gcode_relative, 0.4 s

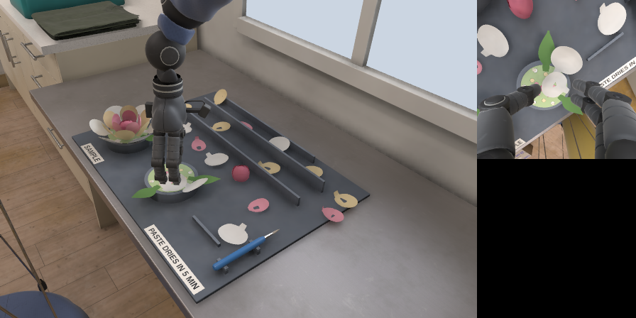R 395 -415 86, -8 -4 -100, -88 -46 9, 56, tips 0 -40 177, 15 39 178, -15 39 178. Base. Camera -132 -900 634, 69 41 -60, 53 -85 3

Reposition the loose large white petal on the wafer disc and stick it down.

G91 G1 X-7.2 Y-0.4 Z-4.1 A1.3 B-2.0 C0.6 S55.9
M100 (base) 0.1 0.1 0.1
